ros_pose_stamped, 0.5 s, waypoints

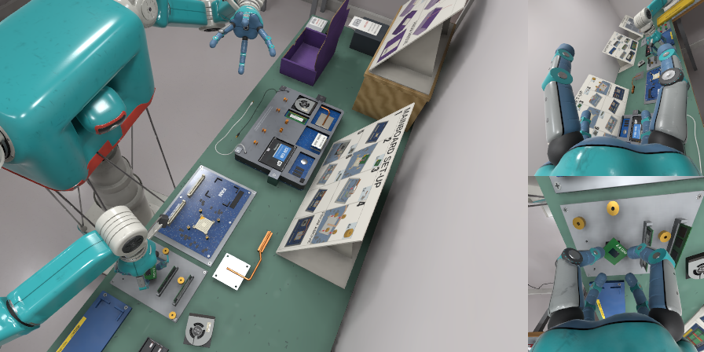R 366 -278 50, -1 -1 -100, 58 -82 0, 45, tips 0 -29 123, 29 0 123, 0 29 123, -29 0 123. L 380 231 315, 31 -95 -7, -95 -31 5, 126, tips 0 73 123, 73 0 123, 0 -73 123, -73 0 123. Base. Camera 662 -440 866, -14 53 -84, 92 37 8
right_pose: {position: {x: 0.3665, y: -0.2780, z: 0.0496}, orientation: {x: 0.953, y: 0.302, z: -0.005, w: 0.002}}
right_gripper: {position: 0.0454}
right_thumb: {thumb_x: 0.0000, thumb_y: -0.0293, thumb_z: 0.1233}
right_index: {index_x: 0.0295, index_y: 0.0000, index_z: 0.1229}
right_middle: {middle_x: 0.0000, middle_y: 0.0295, middle_z: 0.1229}
right_ring: {ring_x: -0.0295, ring_y: 0.0000, ring_z: 0.1229}
left_pose: {position: {x: 0.3804, y: 0.2309, z: 0.3148}, orientation: {x: 0.602, y: -0.416, z: 0.543, w: 0.413}}
left_gripper: {position: 0.1261}
left_thumb: {thumb_x: 0.0000, thumb_y: 0.0727, thumb_z: 0.1231}
left_index: {index_x: 0.0728, index_y: 0.0000, index_z: 0.1231}
left_middle: {middle_x: 0.0000, middle_y: -0.0728, middle_z: 0.1231}
left_ring: {ring_x: -0.0728, ring_y: 0.0000, ring_z: 0.1231}
base: {forward: 0.0000, left: 0.0000, turn_left: 0.000}

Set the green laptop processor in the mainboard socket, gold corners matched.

right_pose: {position: {x: 0.3637, y: -0.2732, z: 0.0144}, orientation: {x: 0.951, y: 0.310, z: -0.005, w: 0.002}}
right_gripper: {position: 0.0458}
right_thumb: {thumb_x: 0.0000, thumb_y: -0.0294, thumb_z: 0.1233}
right_index: {index_x: 0.0300, index_y: 0.0000, index_z: 0.1230}
right_middle: {middle_x: 0.0000, middle_y: 0.0300, middle_z: 0.1230}
right_ring: {ring_x: -0.0300, ring_y: 0.0000, ring_z: 0.1230}
left_pose: {position: {x: 0.3804, y: 0.2309, z: 0.3149}, orientation: {x: 0.601, y: -0.416, z: 0.543, w: 0.413}}
